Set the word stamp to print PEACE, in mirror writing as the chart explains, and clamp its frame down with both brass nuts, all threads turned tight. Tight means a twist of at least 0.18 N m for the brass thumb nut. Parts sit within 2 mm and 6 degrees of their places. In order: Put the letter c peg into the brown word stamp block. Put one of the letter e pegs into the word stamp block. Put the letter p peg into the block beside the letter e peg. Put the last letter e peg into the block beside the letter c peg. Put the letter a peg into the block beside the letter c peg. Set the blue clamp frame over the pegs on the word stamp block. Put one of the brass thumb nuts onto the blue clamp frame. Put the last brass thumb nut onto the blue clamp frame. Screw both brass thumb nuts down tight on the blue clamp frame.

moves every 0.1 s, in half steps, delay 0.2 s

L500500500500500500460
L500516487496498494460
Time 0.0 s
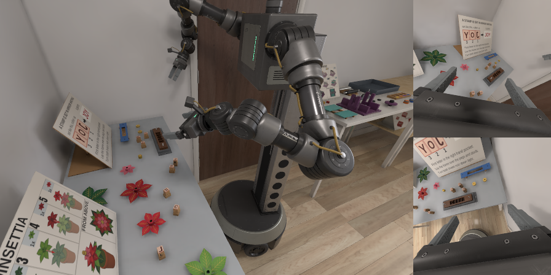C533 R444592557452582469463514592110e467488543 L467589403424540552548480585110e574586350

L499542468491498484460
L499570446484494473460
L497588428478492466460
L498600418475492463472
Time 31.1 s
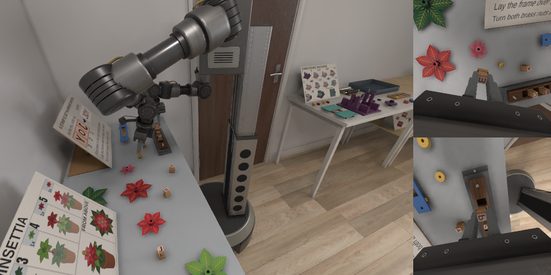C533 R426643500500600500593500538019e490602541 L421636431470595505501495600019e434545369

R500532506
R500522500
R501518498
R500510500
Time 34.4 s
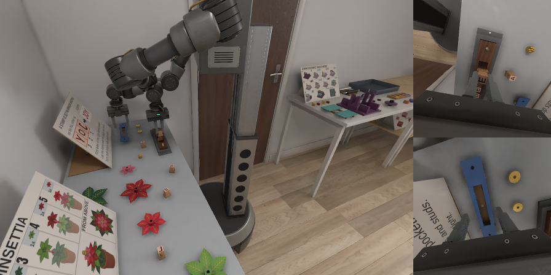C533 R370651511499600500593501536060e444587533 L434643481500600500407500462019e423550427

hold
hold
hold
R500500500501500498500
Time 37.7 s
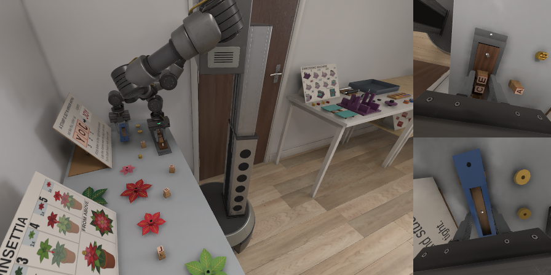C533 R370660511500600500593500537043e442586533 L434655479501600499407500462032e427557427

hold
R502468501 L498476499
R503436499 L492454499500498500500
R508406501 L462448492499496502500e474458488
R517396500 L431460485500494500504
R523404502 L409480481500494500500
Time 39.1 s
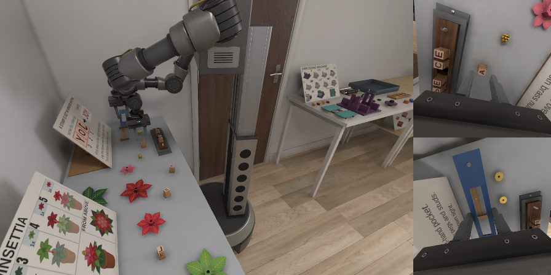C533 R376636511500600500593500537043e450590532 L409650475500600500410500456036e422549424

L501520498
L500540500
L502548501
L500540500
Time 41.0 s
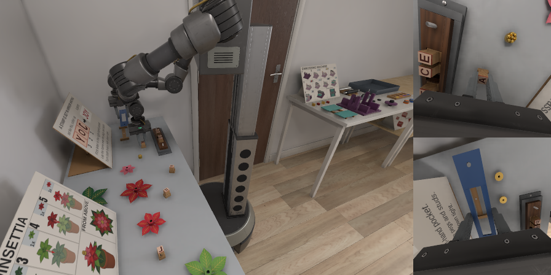C533 R376636511500600500593500537043e450590532 L409658475500600500410500456019e425554427

L517468511500602500500e480450514
L519472513500608500500
L522478515498608499500e490466515
L524480515500608500500e494478515
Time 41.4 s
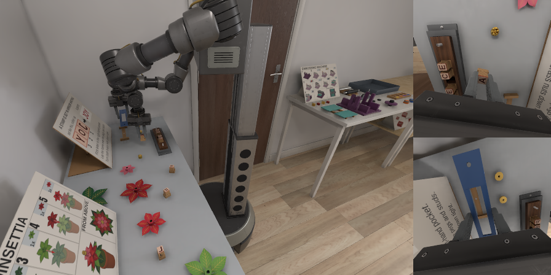C533 R376636511500600500593500537043e450590532 L411647476500600500400500498019e420543426

L528482517500610500500e498492510
L527484519500608500500e498488516
L529488519500608500500e500494517
L527490519500608500500e500494517
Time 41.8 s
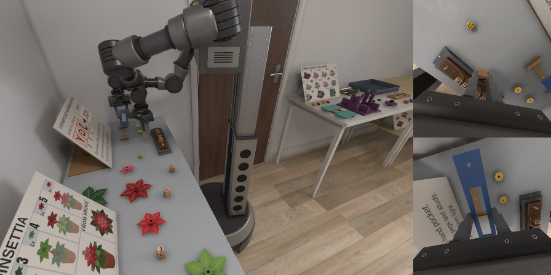C533 R376636511500600500593500537043e450590532 L416643479500600500425500567019e418538429

L531492520500608500500e503502514
L529494519500608500500e505510515
L531498520500610500500e506508517
L529502519500610500500e506510517
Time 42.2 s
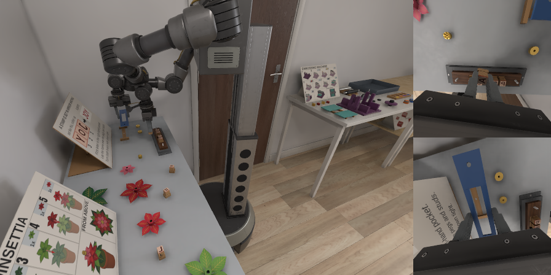C533 R376636511500600500593500537043e450591532 L421641483500600500489500599019e419537432

L527506519500608500500e510516514
L527510519500606500500e512526513
L520512514500590500500e511522510
L514512509500570500500e509520505
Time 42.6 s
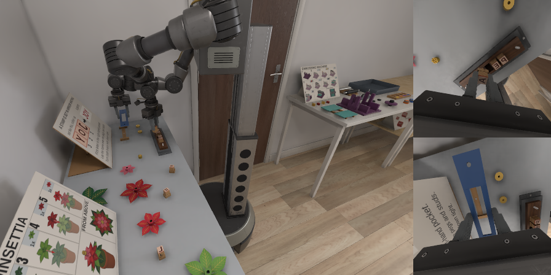C533 R376636511500600500593500537043e450590532 L427641486500600500560500580019e420539435

L508508503500544500500e507518498
L504504501502522501500e505516498
L502502501502508501500
hold
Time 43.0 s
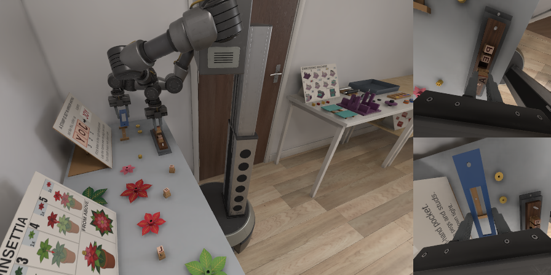C533 R376636511500600500593500537043e450590532 L430643489500600500591500542019e422544437

L500500500500502500500
hold
hold
hold
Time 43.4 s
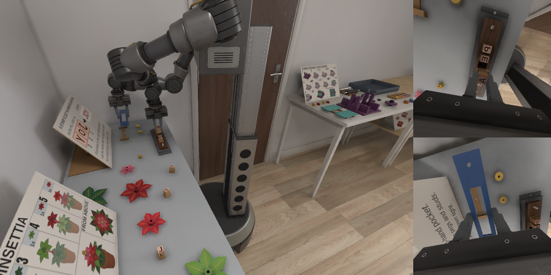C533 R376636511500600500593500537043e450590532 L430643489500600500593500538019e422544436

hold
L498522506498498499500
L495544513
L496546511
L498532506e516530504
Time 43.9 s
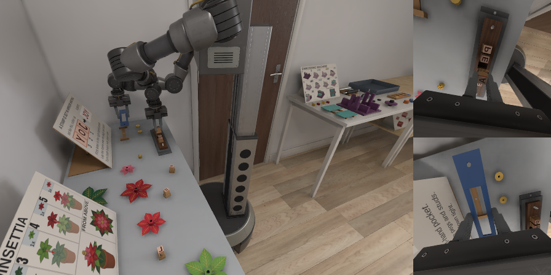C533 R376636511500600500593500537043e450590532 L430644489500600500593500538019e423545437

L498520499e513528494
L501518498e513526494
Le508514496
L502506501
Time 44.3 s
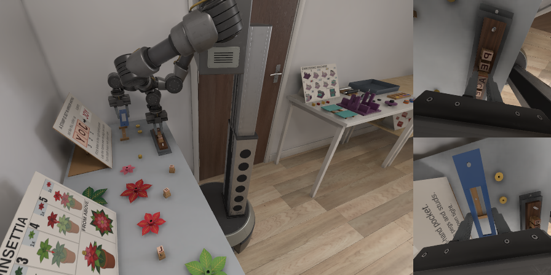C533 R376636511500600500593500537043e450590532 L429652491500600499592500538019e426551439

hold
R499500502
hold
hold
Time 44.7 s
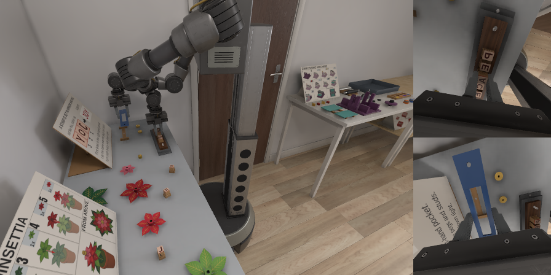C533 R376636511500600500593500537043e450590532 L429652490500600500592500538019e427552438

L500504500
L500502500
hold
L499502502
L501502503
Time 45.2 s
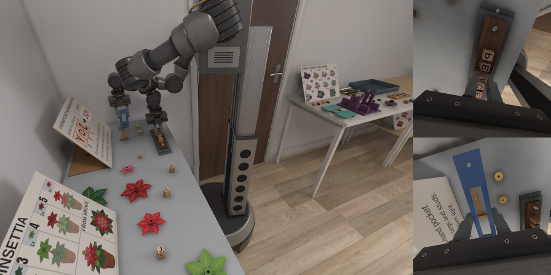C533 R376636511500600500593500537043e450590532 L429652490500600500592500538019e427552438

hold
L504502501
L504502500
hold
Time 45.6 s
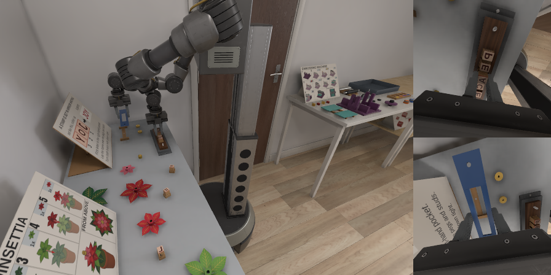C533 R376636511500600500593500537043e450590532 L429652491500600499592500539019e427552439

L501502496
hold
L499504497
L501506498
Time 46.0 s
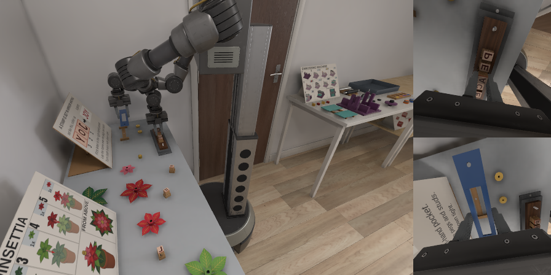C533 R376636511500600500593500537043e450590532 L429652491500600500592500538019e427553438

L500506500
hold
hold
L498504499
L496502499
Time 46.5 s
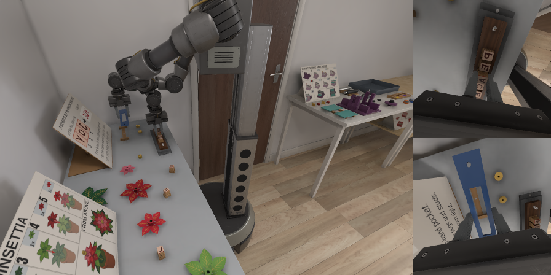C533 R376636511500600500593500537043e450590532 L429652491500600500592500538019e427553438

hold
L497502501
L501502503
L503502503
L506502502
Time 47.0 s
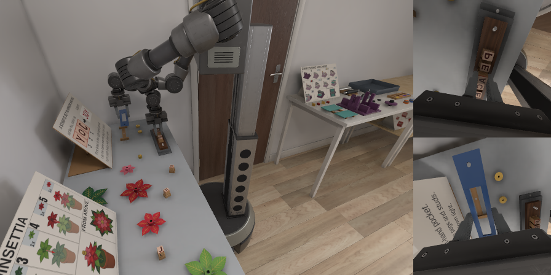C533 R376636511500600500593500537043e450590532 L429652491500600500592500538019e427552438

L506502500
L505502498
L502502494
L500502494
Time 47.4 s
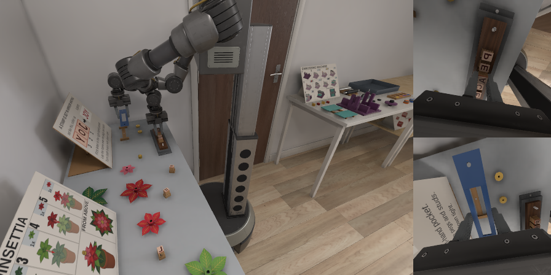C533 R376636511500600500593500537043e450590532 L430652491500600500592500539019e427553439

L498502495
L497504497
L499504502
L501504503
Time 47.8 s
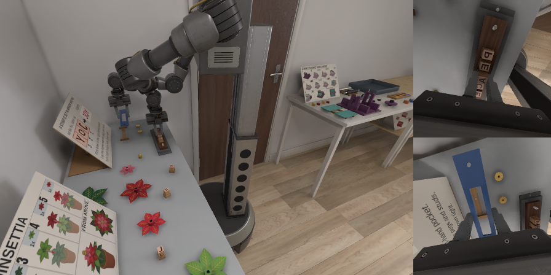C533 R376636511500600500593500537043e450590532 L430653490500600500592500538019e427553438

hold
hold
hold
L499508502
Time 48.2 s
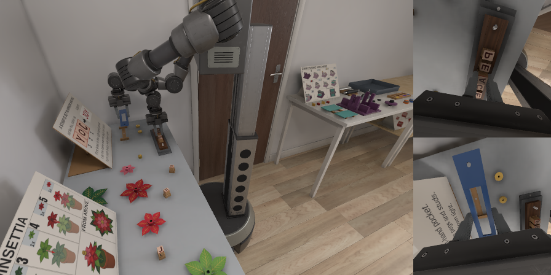C533 R376636511500600500593500537043e450590532 L429653490500600499592500538019e427553438

L499514502500500500513
L501514503
L501506503
hold
hold
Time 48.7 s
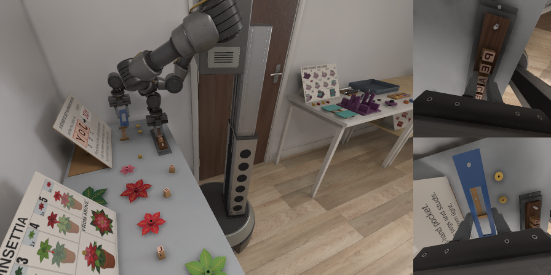C533 R376636511500600500593500537043e450590532 L430655490500600499592500538026e428554439

hold
L498466493503500503500
R505498498 L495434483505500508500
R525488490498500506500 L488416451510500519500
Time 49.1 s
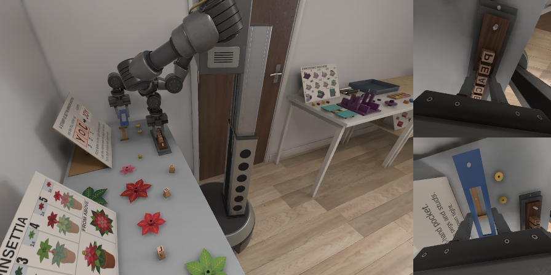C533 R376636511500600500593500537043e450590532 L429655490500600499592500538032e428554439

R551478476496500511500 L486418416512500524500
R582474464494500515500e587540507 L483428385510500525500
R602478455494500515500 L485440373507500522500
R613492454494500511500 L484458366503500516500
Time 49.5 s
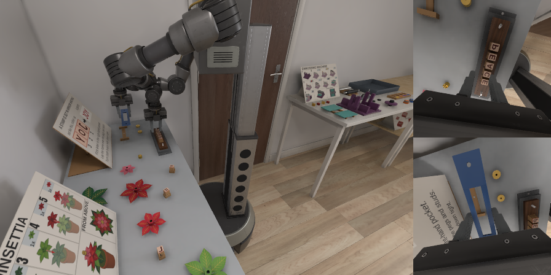C533 R380634510496600498593504537043e456593532 L427641482490599505592508538032e421546425

R614506457494498504500 L482470363498500512500
R612522458497498497500 L481486361494500511500
R612534458500498494500 L484500364494500511500e530478374
R609548459504500489500 L487514384495500509500e538494391
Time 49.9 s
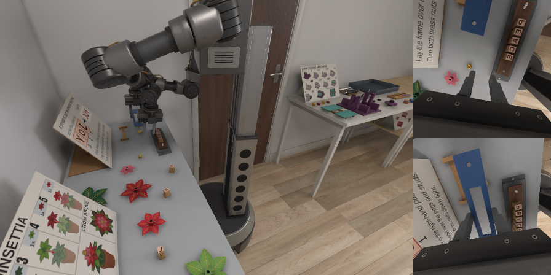C533 R401631501488599495592513537043e475600534 L424632457478597508590518539032e420539399

R601558463505500487500 L491522414497500508500e542506411
R578562473507500486500 L495522451500498506500
R555556484507498488500 L496514477
R528540493 L498508493
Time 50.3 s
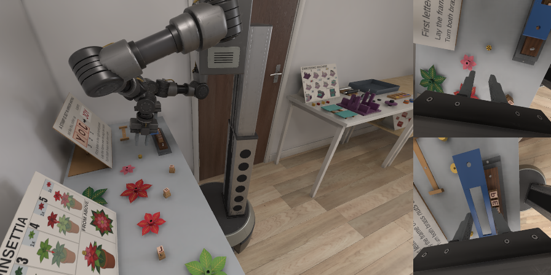C533 R422640493494600497593507537043e487602538 L422633434472596505589525538032e426537377

R513522499501500496500
R504508500
hold
R500500500
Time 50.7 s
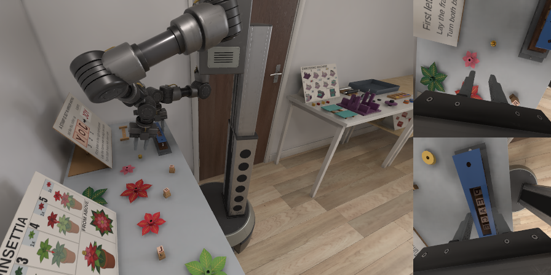C533 R429648491500600500593500538043e489602539 L421636431470595505588526539032e429538373

hold
hold
hold
hold
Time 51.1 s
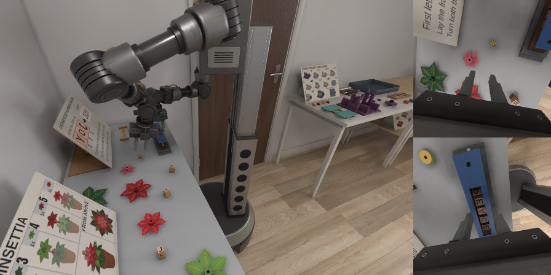C533 R430649490500600500593500538043e489602539 L421635431470595505588526539032e429538373

R500508500
R499516502
R499520502
R499516502
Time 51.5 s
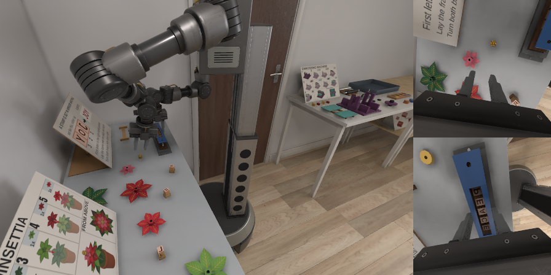C533 R429649490500600500593500538043e489602539 L421635431470595505588526539032e429538373

R502516501
R502514501
R500510500
hold
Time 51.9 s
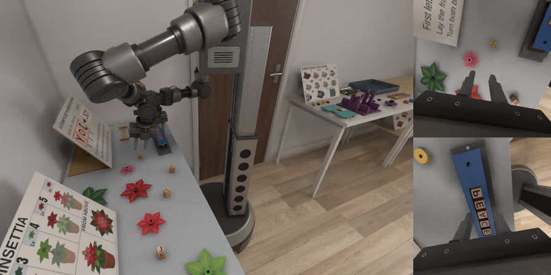C533 R429653491500600500593500538043e489602540 L421635431470595505588526539032e429538373

hold
R500498500
hold
R502504501
R502516501
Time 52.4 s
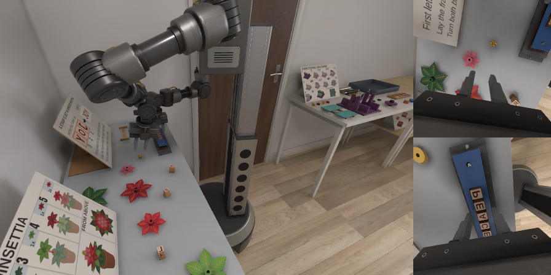C533 R429654491500600500593500538043e489602540 L421635431470595505588526539032e429538373

R500520500500500500511
hold
hold
hold
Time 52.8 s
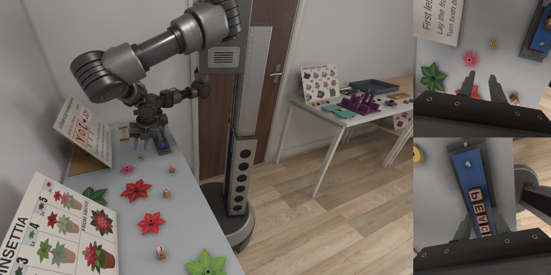C533 R429657491500600500593500538043e489602541 L421635431470595505588526539032e429538373

hold
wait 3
R500470500
R503436499496500505500
R506408496486500516500
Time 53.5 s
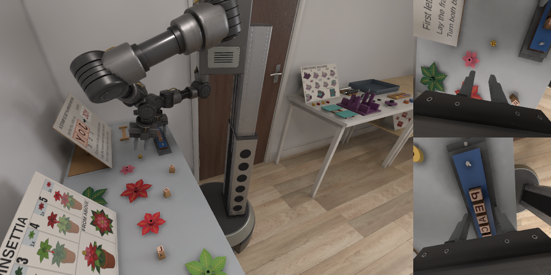C533 R429657491500600500593500538054e489602541 L421635431470595505588526539032e429538373

R513404494475500527500
R521422495472500528500
R525448496476500523500
R518478498486500516500
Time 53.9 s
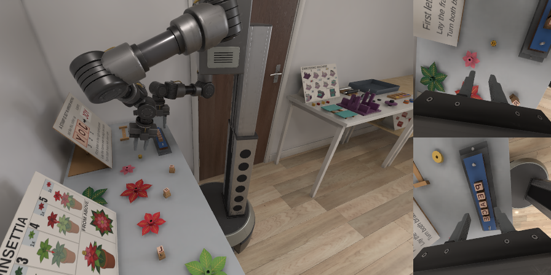C533 R431639490487599489592516537054e495602543 L421636431470595505588526539032e429538373

R507496498493500508500 L498500499
hold
hold
hold
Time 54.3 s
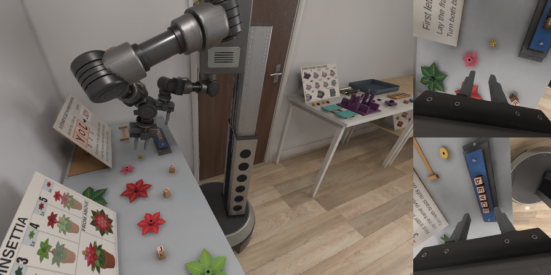C533 R434635489478595480590528535054e502602549 L421635431470595505588526539032e429538373

hold
hold
B500500496
B500500484
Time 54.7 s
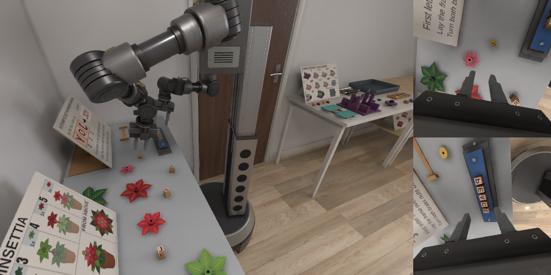C533 R434635489478596480590528535054e503602549 L421635431470595505588526539032e429538373

B500500467
R501502503 L499500504500502500500 B501500451
B501500440
B501500434
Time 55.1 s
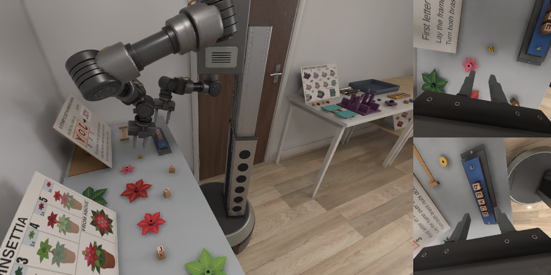C533 R434635495477596482592528529054e506602550 L418635437470595507591526533032e424538377

R500500502 B500500432
B500500437
L502498500 B500500447
B501500460
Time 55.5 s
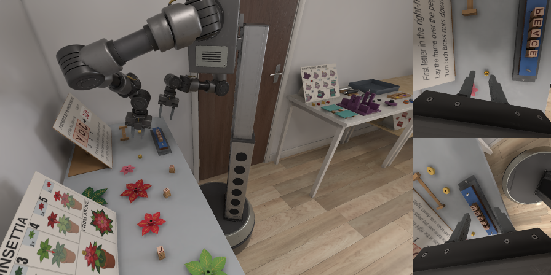C533 R438636511474596486596527511054e519602551 L410636458472595513596526514032e406538397

L500500498 B501500477
R498500498
R498498496
R500498496
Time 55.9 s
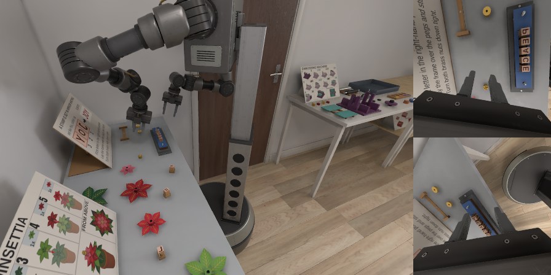C533 R441636520473596489596528501054e527602550 L408635470474595515596526504032e395538412

hold
hold
hold
L500500500
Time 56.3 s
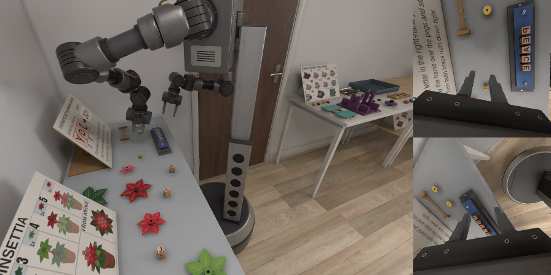C533 R441635519473596489596528501054e526602551 L408635469474595516596526504032e395538411

hold
hold
L494492516504478494508
L488484536510454488500
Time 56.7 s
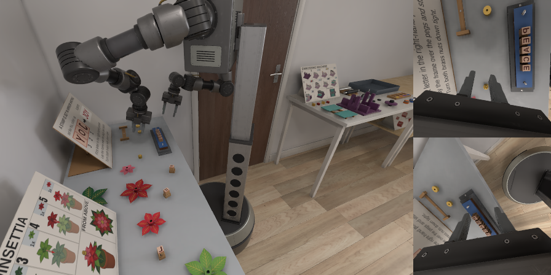C533 R441635519473596489596528501054e526602551 L408635469474595515596526504032e396538411

L480482558514430482500
L478486568516416480500
L476492574516408480500
L474500574516406480500
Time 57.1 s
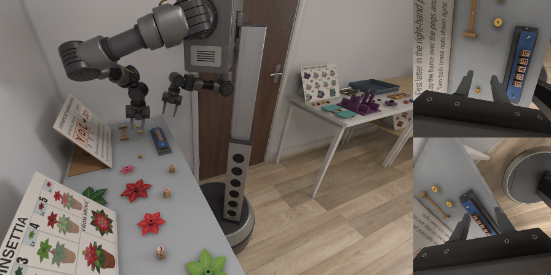C533 R441635519473596489596528501054e526602551 L406633476477596514591516538040e395538416

L474508574514406480500
L474516574514406480500
L476524572512406482500e516528566
L476530570510406482500
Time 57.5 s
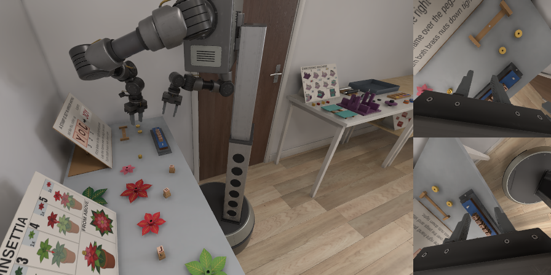C533 R441635519473596489596528501054e526602551 L401633491483598511551499586040e396541428

L480536566506408482500
L482544558502408482500
L484550552500410484500
L486554544496412484500
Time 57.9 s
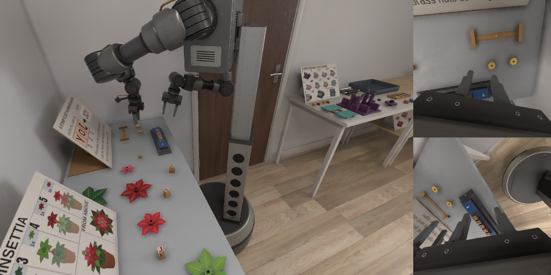C533 R441635519473596489596528501054e526602551 L396640505490599508489491599040e400548441

L490550532496426486500
L494540522494442490500
L496526510496464494500
L500514504498480498500
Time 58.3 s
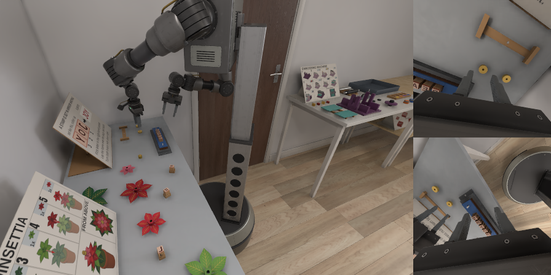C533 R441635519473596489596528501054e526602551 L394650513499600502438498578040e408555457

hold
hold
L498500500
hold
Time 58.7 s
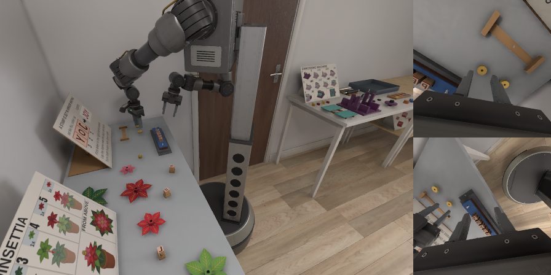C533 R441635519473596489596528501054e526602551 L394653514500600500428500569040e412556462

hold
hold
hold
L500524500
L502548500
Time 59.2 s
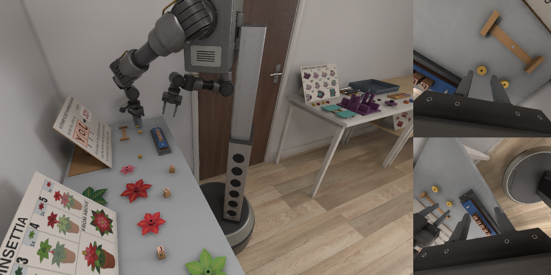C533 R441635519473596489596528501054e526602551 L394653514500600500428500569040e412556462

L504556502
L502544502
L500524502
L500510498
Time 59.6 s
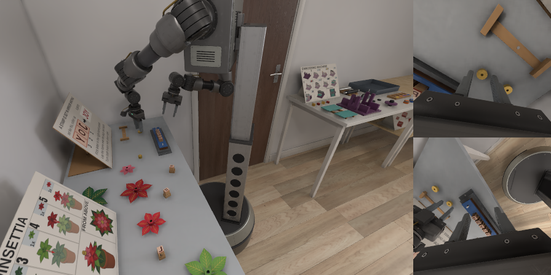C533 R441635519473596489596528501054e526602551 L394660514500600500428500569040e416559466

hold
L498500498500500500460
L500500500
hold
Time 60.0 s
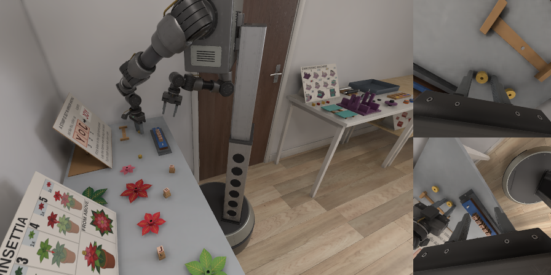C533 R441635519473596489596528501054e526602551 L394663514500600500428500570040e419560469

hold
hold
L500500500
hold
